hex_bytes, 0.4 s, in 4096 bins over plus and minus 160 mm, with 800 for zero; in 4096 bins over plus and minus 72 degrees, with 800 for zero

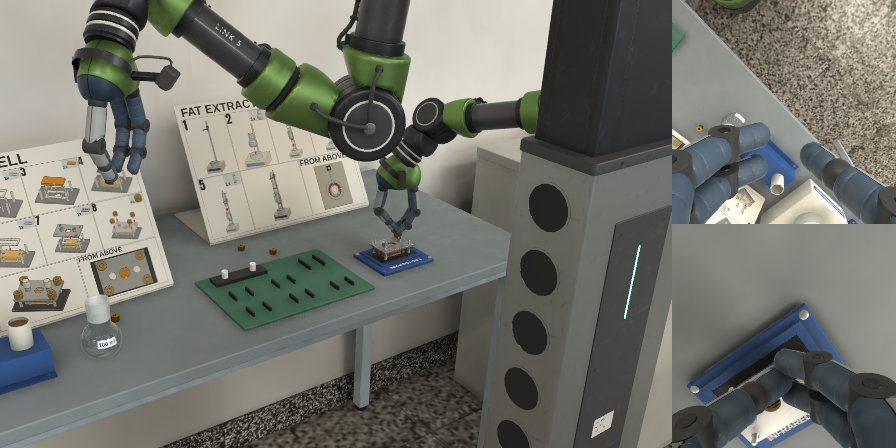R 141 624 1415, 2 100 0, 100 -2 9, 0, tips 0 -4 143, 12 3 146, -12 5 146. L -263 312 875, 0 100 0, -23 0 -97, 19, tips 0 19 146, 12 -17 146, -12 -17 146. Base. Camera 681, 1 40 92, 100 -2 0

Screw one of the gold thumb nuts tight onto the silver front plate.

8138067F37F7803A02FFF800800800800800800800800800800800800800800800D7F800800800800800800800800800800800800
